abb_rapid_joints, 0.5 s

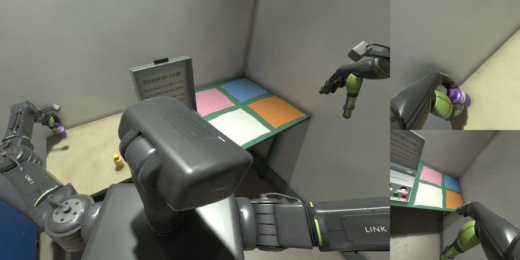R joints 24 117 20 92 116 -94 10, 315 -449 1198, 0 0 -100, 100 0 0, 96, tips 15 -12 123, 21 106 124, 4 106 125, -13 107 122, -28 104 102. L joints 85 60 -77 33 86 -56 -8, 570 658 858, 0 0 -100, -94 -35 0, 28, tips 16 -27 124, 24 -71 126, 6 -68 125, -10 -43 56, -22 -42 51. Torso joints 293. Base. Camera -129 -58 1497, 73 1 -68, 1 -100 -1
T_ROB_R: MoveAbsJ [24.1,116.8,19.7,91.7,116.4,-94.1,10.3], vmax, fine, tool0;
T_ROB_R: g_MoveTo 96.0;
T_ROB_R: Set_thumb [14.9,-12.0,123.1];
T_ROB_R: Set_index [21.1,105.6,124.2];
T_ROB_R: Set_middle [3.9,106.3,125.3];
T_ROB_R: Set_ring [-12.5,106.7,121.6];
T_ROB_R: Set_little [-28.2,104.4,102.2];
T_ROB_L: MoveAbsJ [85.4,60.0,-76.9,33.3,86.0,-56.5,-7.8], vmax, fine, tool0;
T_ROB_L: g_MoveTo 28.2;
T_ROB_L: Set_thumb [16.2,-26.5,123.9];
T_ROB_L: Set_index [24.0,-71.5,125.6];
T_ROB_L: Set_middle [5.6,-68.0,125.1];
T_ROB_L: Set_ring [-10.2,-42.8,56.1];
T_ROB_L: Set_little [-21.7,-41.7,50.6];
Set_torso [293.0];
Set_base [0.0,0.0,0.0];

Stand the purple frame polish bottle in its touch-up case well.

T_ROB_L: MoveAbsJ [93.6,59.3,-76.1,32.8,81.3,-64.0,-7.5], vmax, fine, tool0;
T_ROB_L: g_MoveTo 13.6;
T_ROB_L: Set_thumb [17.4,-39.7,120.0];
T_ROB_L: Set_index [22.8,-63.2,123.6];
T_ROB_L: Set_middle [6.0,-63.2,123.1];
T_ROB_L: Set_ring [-10.4,-43.1,56.0];
T_ROB_L: Set_little [-21.3,-41.7,50.5];
